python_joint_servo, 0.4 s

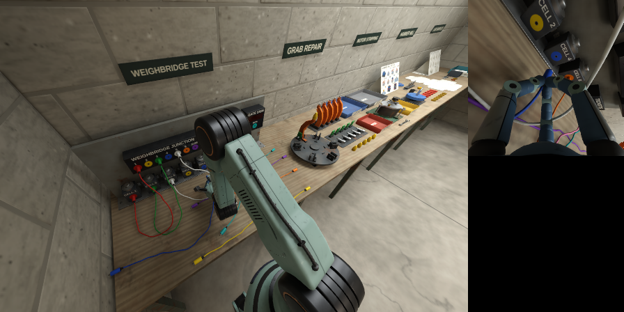R joints -7 47 133 13 -71 61, 536 12 908, 91 -11 -41, 10 -89 45, 3, tips 0 -11 147, 6 3 145, -8 7 147. Torso joints 310. Base. Camera 40 166 1567, 62 -38 -69, -52 -85 0
arm.servo_j([-0.117, 0.820, 2.328, 0.231, -1.247, 1.066])
arm.gripper.move(0.003)
arm.move_thumb(0.000, -0.011, 0.147)
arm.move_index(0.006, 0.003, 0.145)
arm.move_middle(-0.008, 0.007, 0.147)
torso.move(0.310)
base.move(0.000, 0.000, 0.000)

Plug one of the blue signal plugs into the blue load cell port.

arm.servo_j([0.001, 0.862, 2.206, 0.032, -1.171, 1.049])
arm.gripper.move(0.000)
arm.move_thumb(0.000, -0.007, 0.145)
arm.move_index(0.005, 0.003, 0.145)
arm.move_middle(-0.005, 0.003, 0.145)
